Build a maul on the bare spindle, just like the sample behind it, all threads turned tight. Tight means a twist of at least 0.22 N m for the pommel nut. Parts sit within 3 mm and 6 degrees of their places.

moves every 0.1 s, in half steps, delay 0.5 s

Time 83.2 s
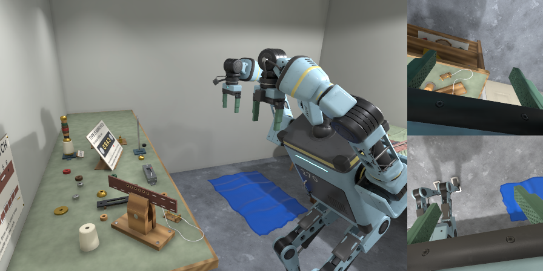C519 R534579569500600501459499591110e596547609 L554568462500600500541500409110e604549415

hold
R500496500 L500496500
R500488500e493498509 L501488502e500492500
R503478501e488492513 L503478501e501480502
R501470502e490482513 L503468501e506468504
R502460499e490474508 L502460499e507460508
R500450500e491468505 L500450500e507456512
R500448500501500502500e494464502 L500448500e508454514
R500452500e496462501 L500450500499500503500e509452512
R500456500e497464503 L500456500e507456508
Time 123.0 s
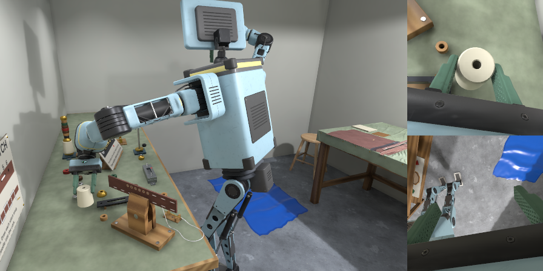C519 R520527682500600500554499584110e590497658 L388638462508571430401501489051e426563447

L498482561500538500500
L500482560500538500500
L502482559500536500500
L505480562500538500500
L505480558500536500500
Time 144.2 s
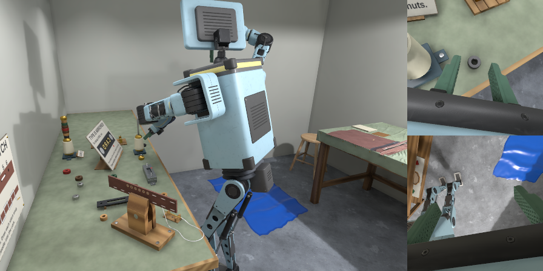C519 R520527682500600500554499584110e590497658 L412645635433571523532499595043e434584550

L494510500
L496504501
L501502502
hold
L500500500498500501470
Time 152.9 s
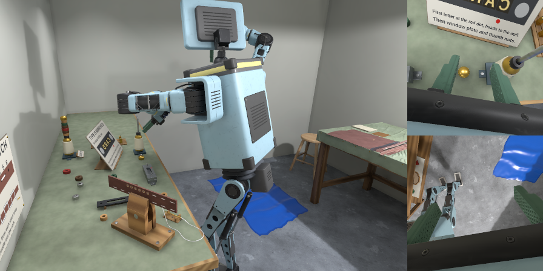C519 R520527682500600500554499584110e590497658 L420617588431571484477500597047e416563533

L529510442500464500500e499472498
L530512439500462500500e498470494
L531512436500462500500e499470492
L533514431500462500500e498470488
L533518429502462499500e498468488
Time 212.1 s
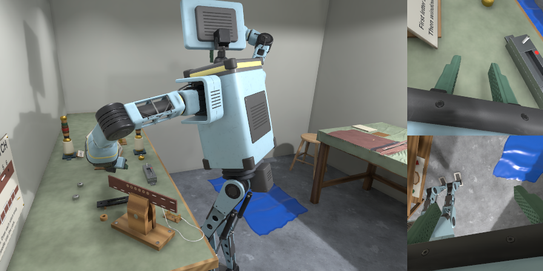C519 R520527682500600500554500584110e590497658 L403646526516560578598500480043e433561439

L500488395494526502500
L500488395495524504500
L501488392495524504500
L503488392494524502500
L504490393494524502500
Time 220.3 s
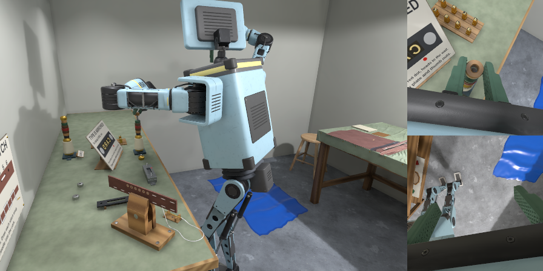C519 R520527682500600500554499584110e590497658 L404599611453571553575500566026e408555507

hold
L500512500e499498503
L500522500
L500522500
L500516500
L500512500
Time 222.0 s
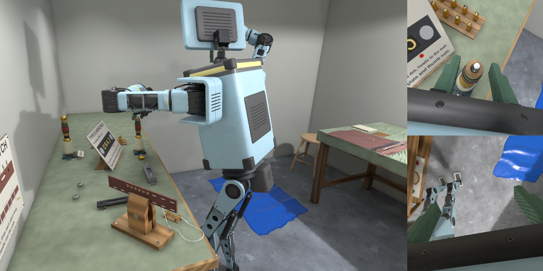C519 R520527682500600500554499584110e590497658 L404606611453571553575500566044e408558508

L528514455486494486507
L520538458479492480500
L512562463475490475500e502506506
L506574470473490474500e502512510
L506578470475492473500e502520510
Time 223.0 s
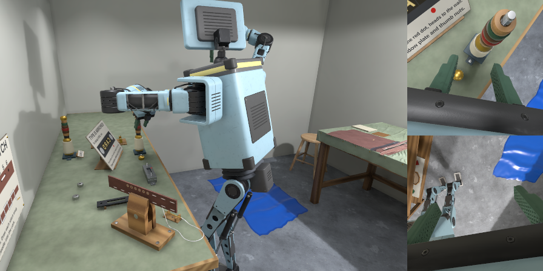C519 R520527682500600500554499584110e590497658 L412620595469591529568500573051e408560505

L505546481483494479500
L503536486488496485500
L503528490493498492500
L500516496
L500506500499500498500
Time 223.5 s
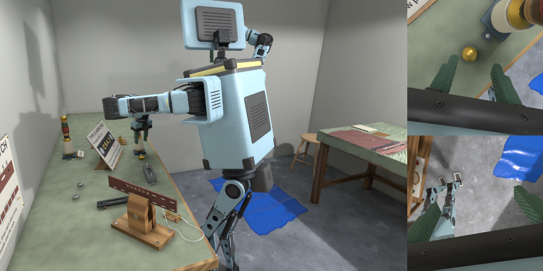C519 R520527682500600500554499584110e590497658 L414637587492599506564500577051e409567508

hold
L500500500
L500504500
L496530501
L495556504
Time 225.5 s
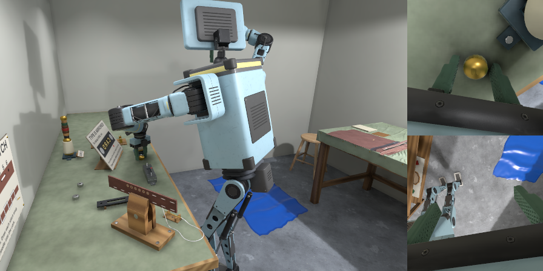C519 R520527682500600500554499584110e590497658 L414659585500600500562500578034e413579512

L503464503498490501500
L506446510499482498500
L511440511499476496500
L512428515499470496500
L514424518499468496500
L515422522499466496500
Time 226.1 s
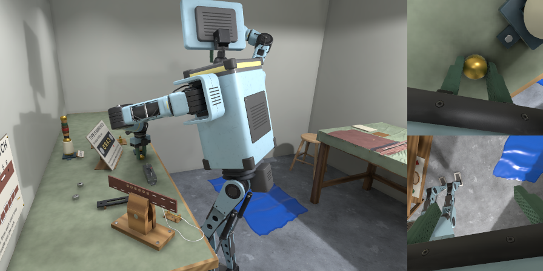C519 R520527682500600501554499584110e590497658 L414655586500600499559501580033e412576512

L515418527499466498500
L513416529500466500500
L512418532500466500500
L507420536500466500500
L503424542500466500500e506456536
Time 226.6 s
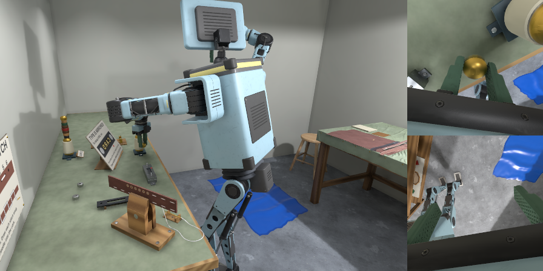C519 R520527682500600500554499584110e590497658 L417636590503600499535500594033e411569514

L500428543501466502500
L496434545501466502500
L490442545499466503500
L484450543499468503500
L481458540501470502500
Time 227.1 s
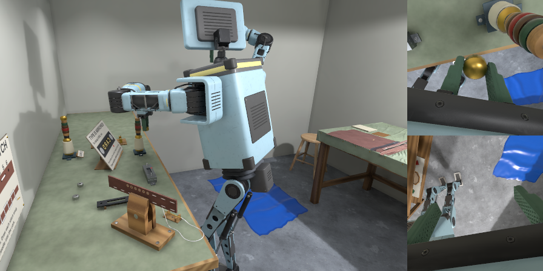C519 R520527682500600500554499584110e590497658 L420614599503600500503500600033e411558522

L480468531501474502500
L479480519501482502500
L480490510501490502500
L489496504
hold
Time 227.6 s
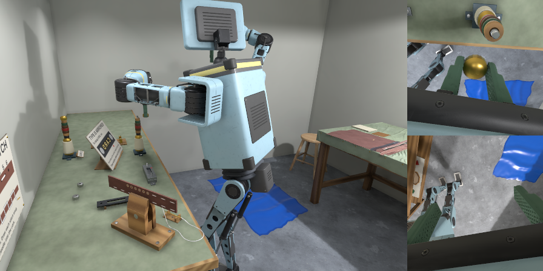C519 R520527682500600500554499584110e590497658 L417600611501600500473500596033e416550533

hold
L486502492
L471504486
L466508483
L471510486
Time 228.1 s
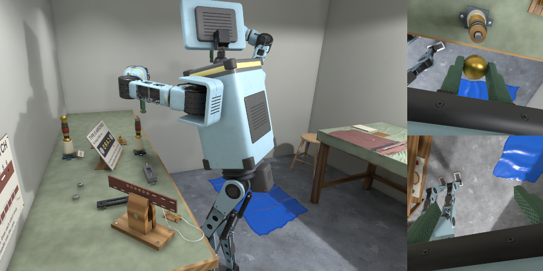C519 R520527682500600500554499584110e590497658 L413597614500600500464500593033e417548536

L479510489
L488508492
L495508498
L500510500
L500510500
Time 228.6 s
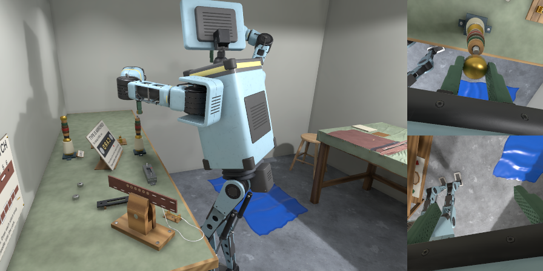C519 R520527682500600500554499584110e590497658 L407599611500600500464500593033e416549534

L500508500
L500506500
L502506499
L500504500
hold
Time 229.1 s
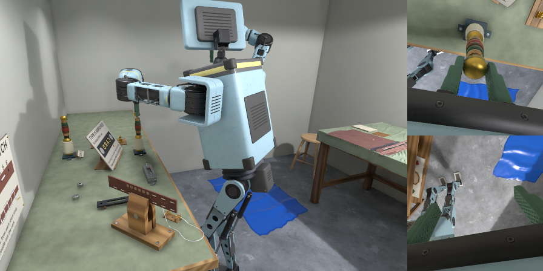C519 R520527682500600500554499584110e590497658 L405601610500600500464500593033e415551533

hold
L500502500500504500500
L500500500500532500500
L500500500500562500500
L500498500500576500500
L500498500499580503500
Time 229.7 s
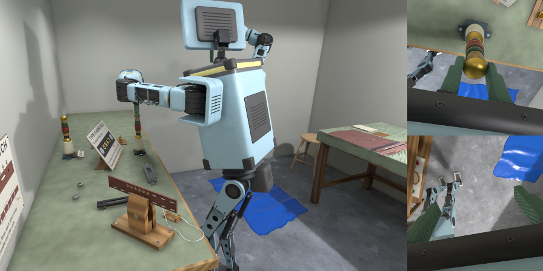C519 R520527682500600500554499584110e590497658 L405602610500600500464500593033e415551533

L500498500499580503500
L500498500500580500500
L500500500500580500500
L500500500498578501500
L500500500498580501500
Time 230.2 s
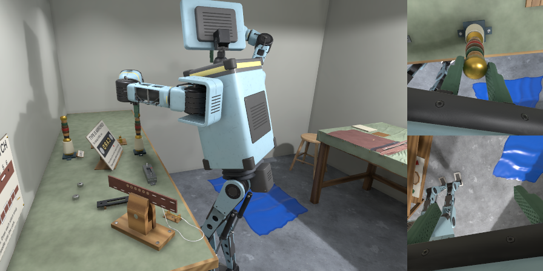C519 R520527682500600500554499584110e590497658 L405602610500600500509500600033e415551533

L499500498499580503500
L499500498501578502500
L499500498498580501500
L500500500499580503500
L500500500499578503500
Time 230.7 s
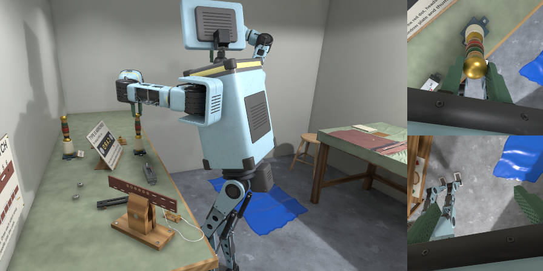C519 R520527682500600500554499584110e590497658 L405602610500600500574500567033e415551533

L498500501501580502500
L498500501501580502500
L498500501501580502500
L500500500501578502500
L500498500501580502500
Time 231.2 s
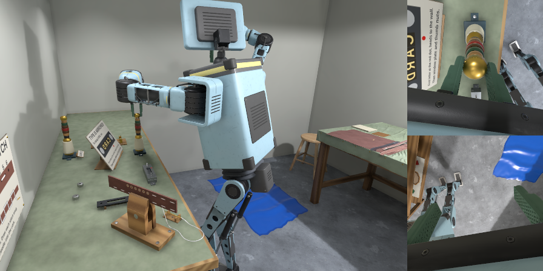C519 R520527682500600500554499584110e590497658 L406602610500600500600500499033e415552533

L500500500501580502500
L498500501501578502500
L498500501501580502500
L500500500501580502500
L500500500501578502500
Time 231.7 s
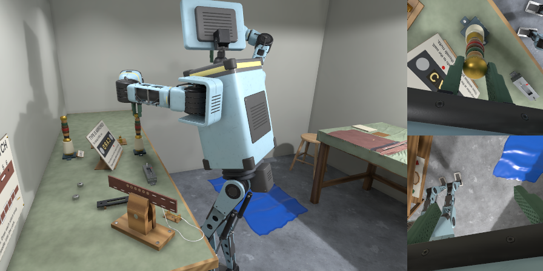C519 R520527682500600500554499584110e590497658 L405602610501600500573499432033e415552533

L500502500501578502500
L498502501501580502500
L498502501500580500500
L500500500500580500500
L500500500501580502500
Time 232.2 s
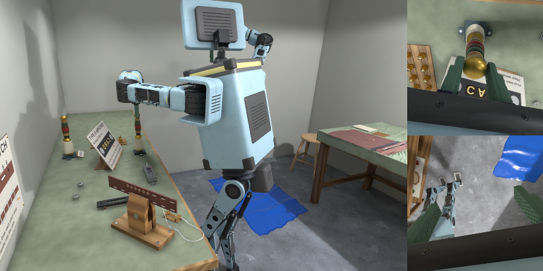C519 R520527682500600500554499584110e590497658 L405603610500600500507500400033e415552533

L500500500501578502500
L500500500498576501500
L500500500498568501500
L500500500500554500500
L499498498500528500500
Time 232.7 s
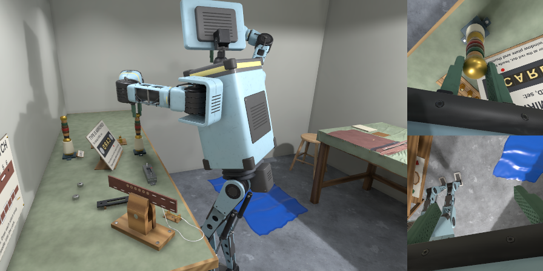C519 R520527682500600500554499584110e589497658 L405603610500600500438500422033e415552533

hold
hold
L500498500500454500510
L500500500500408500509
L500500500500390500500
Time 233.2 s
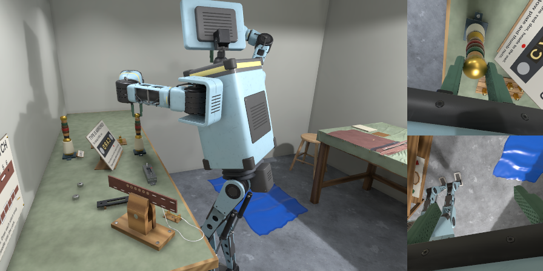C519 R520527682500600500554499584110e590497658 L405603610500600500404500470033e415552533

L500502500500388500500
L500500500499388498500
L500500500499388498500
L500500500500388500500
L500500500500388500500
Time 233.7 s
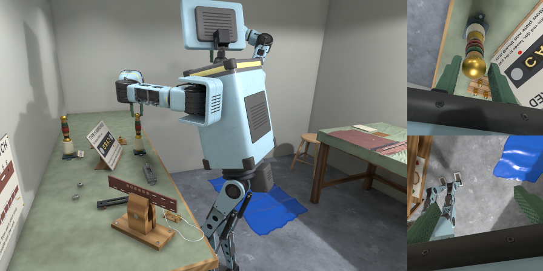C519 R520527682500600500554499584110e590497658 L405602610500600500425500434042e415552533

L500500500502390499500
L500500500502388499500
L500500500500390500500
L500500500500390500500
L501500502502388499500
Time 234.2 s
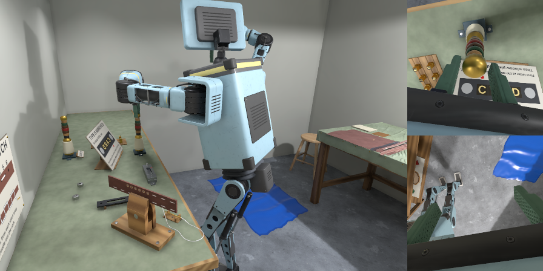C519 R520527682500600500554499584110e590497658 L405603610500600500519500402042e415552533

L500500500502388499500
L500500500501388497500
L500500500499388498500
L500500500500388500500
L500500500500390500500
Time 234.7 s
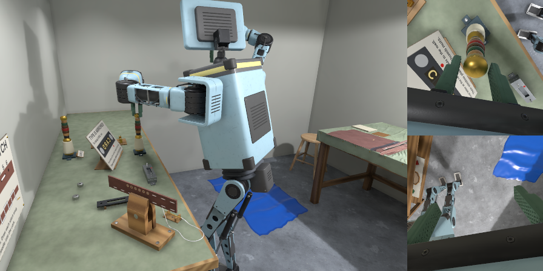C519 R520527682500600500554499584110e590497658 L405603610499600500594500467042e415553533

L500500500500388500500
L500500500500388500500
L500500500502390499500e499494498
L500500500502388499500
L500498500500388500500
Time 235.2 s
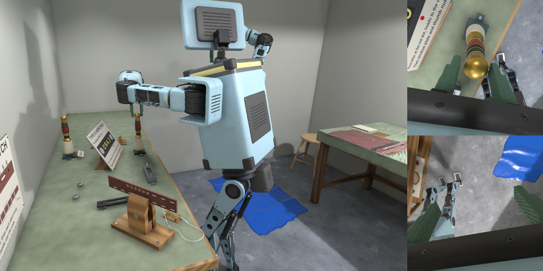C519 R520527682500600500554499584110e590497658 L405603610500600500576500565042e415553533

L502502499499404498478
L500500500500482500500
L500500500500564500500
L500500500500604500500
L500500500500610500500
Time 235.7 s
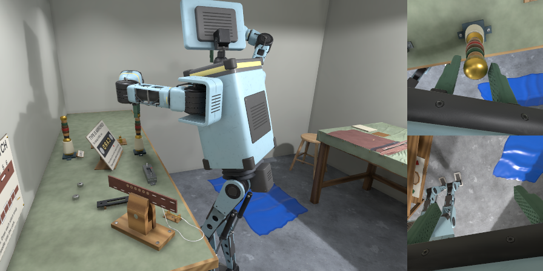C519 R520527682500600500554499584110e590497658 L405602610500600500481500598042e415553533

L500500500499612503500
L500500500499612503500
L500500500498612501500
L499500498498612501500
L499500498501612502500
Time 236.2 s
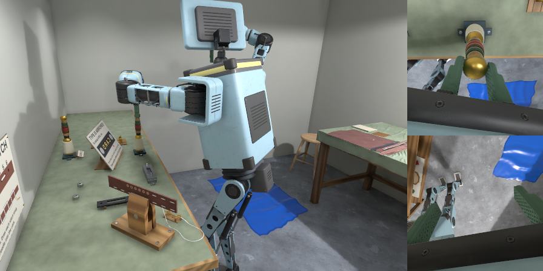C519 R520527682500600500554499584110e590497658 L405603610500600500507500600033e415553533

L497500499501610502500
L498500501499612503500
L498500501499612503500
L500500500499612503500
L500500500501612502500
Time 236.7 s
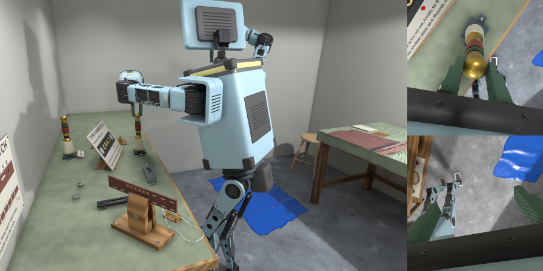C519 R520527682500600500554500584110e590497658 L406603610500600500590500544033e415553533

L500500500501612502500
L498500501501612502500
L498500501501612502500
L498500501501612502500
L500500500501612502500
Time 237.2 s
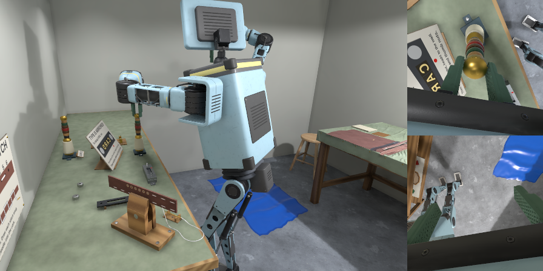C519 R520527682500600500554499584110e590497658 L406603610500600500584499445033e415553533

L500500500501610502500
L500500500501610502500
L498500501501612502500
L498500501501612502500
L500500500500604500500
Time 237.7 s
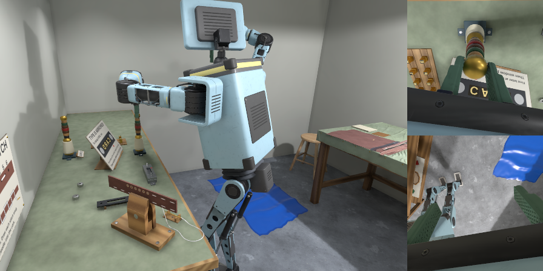C519 R520527682500600500554499584110e590497658 L405603610500600499494500400033e415552533

L500500500498566501500
hold
L500500500500504500500
hold
hold
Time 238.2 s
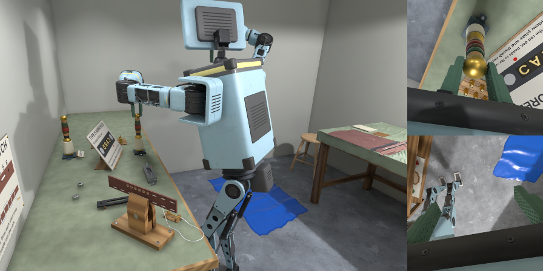C519 R520527682500600500554499584110e590497658 L405603610500600500411500454033e415552533

L500500500500454500510
L500500500500408500509
L500500500500390500500
L500500500500388500500
L500500500500388500500
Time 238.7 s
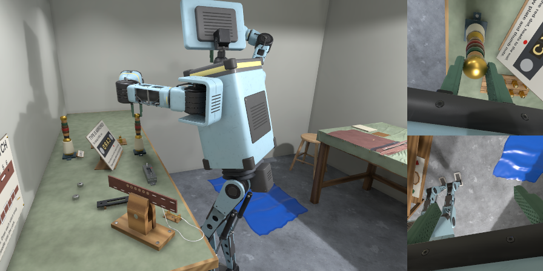C519 R520527682500600500554499584110e590497658 L405603610500600500404500472033e415552533

L500500500501388497500
L500500500501388497500
L500500500500388500500
L502500499500390500500
L502500499500388500500
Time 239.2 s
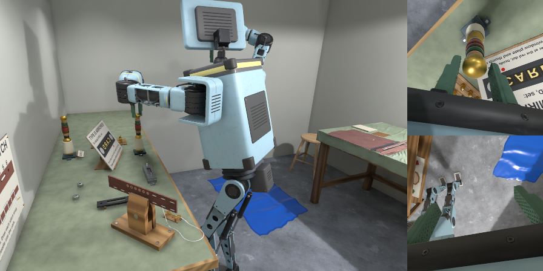C519 R520527682500600500554499584110e590497658 L405603610499600500468499405042e415553533

L500500500502390499500e499494498
L498500501502388499500
L498498501500388500500
L500502500499390498500
L500500500500390500500
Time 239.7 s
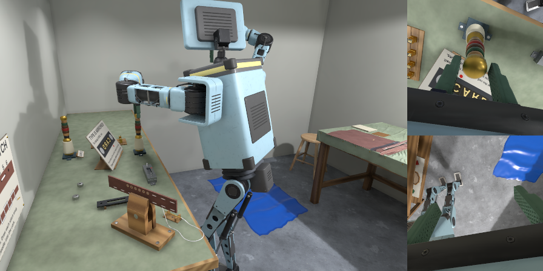C519 R520527682500600500554499584110e590497658 L405603610500600499566500425042e415553533

L500500500500388500500
L502500499502390499500
L502500499502390499500
L500500500500390500500
L500500500500390500500
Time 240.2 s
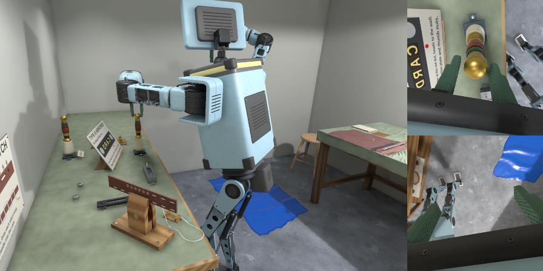C519 R520527682500600500554499584110e590497658 L405603610500600500598500519042e416553533

L500500500500388500500
L500498500501388497500
L500500500501390497500
L498500501500404500478
L500500500500480500500
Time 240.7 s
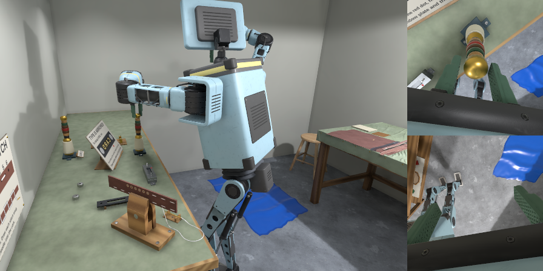C519 R520527682500600500554499584110e590497658 L405603610499600500534500594042e415553533

L500500500500564500500
L500500500498604501500
L500500500498612501500
L499500498500612500500
L499500498500612500500
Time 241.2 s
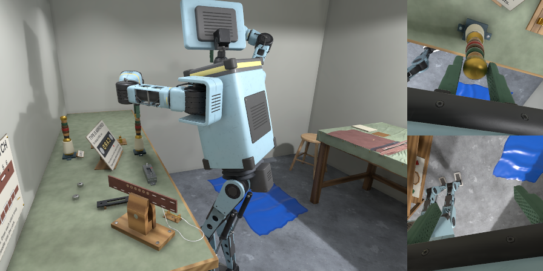C519 R520527682500600500554499584110e590497658 L405603610500600500460500591034e415553533

L500500500499610503500
L500500500499612503500
L500500500499612503500
L499500498499610503500
L499500498499612503500
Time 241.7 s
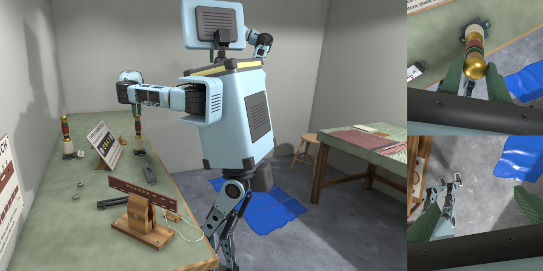C519 R520527682500600500554499584110e590497658 L405603610500600500556500583033e415553533

L497500499499612503500
L498500501499610503500
L498500501501612502500
L500500500501612502500
L500500500501612502500
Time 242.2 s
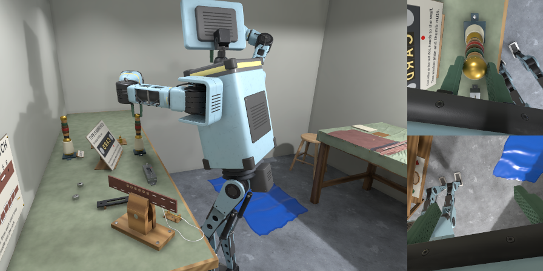C519 R520527682500600500554499584110e590497658 L406603610500600500600500494033e415553533

L500500500501612502500
L498500501501610502500
L498500501501612502500
L498500501501612502500
L500500500501612502500
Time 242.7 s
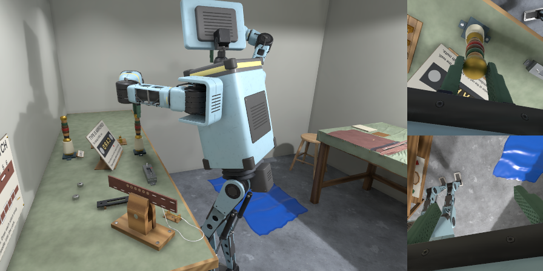C519 R520527682500600500554499584110e590497658 L405603610500600500545500411033e415553533

L500500500500612500500
L500500500498612501500
L500500500499604503500
L500500500499566503500
L500500500500524500500
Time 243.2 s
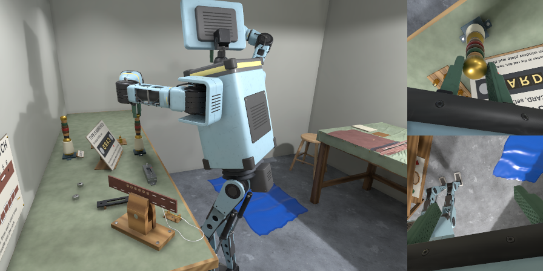C519 R520527682500600500554499584110e590497658 L405603610500600500446500416033e415553533

hold
hold
L500500500500454500510
L500500500500408500509
L500500500500390500500
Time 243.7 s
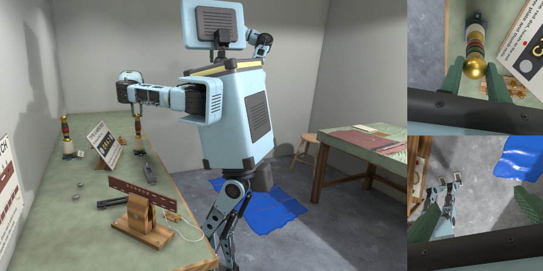C519 R520527682500600500554499584110e590497658 L405603610500600500404500472033e415553533

L500500500499390498500
L500500500499390498500
L500500500500388500500
L500500500502388499500
L500500500502390499500
